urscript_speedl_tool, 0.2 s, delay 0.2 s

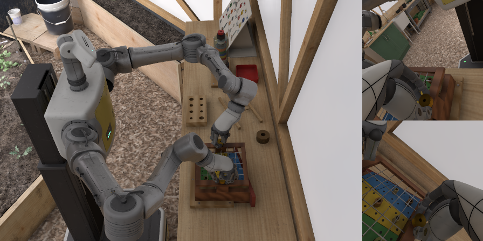R 68 1129 878, -1 100 0, 100 1 5, 19, tips 16 33 134, 27 69 135, 7 67 135, -11 46 60. L 78 1129 1067, 0 100 0, 73 0 68, 19, tips 16 -33 133, 26 -68 136, 7 -67 134, -12 -47 60. Base. Camera 1268, -5 69 73, 100 7 0

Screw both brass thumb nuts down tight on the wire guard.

speedl(in_tool([0.004, 0.001, 0.000, -0.02, 0.01, 1.93]), a=5) # right
rq_move(245) # right
set_thumb([0.000, 0.000, 0.000]) # right
set_index([0.000, 0.000, 0.000]) # right
set_middle([0.000, 0.000, 0.000]) # right
set_ring([0.000, 0.000, 0.000]) # right
speedl(in_tool([0.000, 0.000, 0.000, 0.01, 0.04, 1.20]), a=5) # left
rq_move(246) # left
set_thumb([0.000, 0.000, 0.000]) # left
set_index([0.000, 0.000, 0.000]) # left
set_middle([0.000, 0.000, 0.000]) # left
set_ring([0.000, 0.000, 0.000]) # left
set_base([-0.001, 0.000, 0.00])
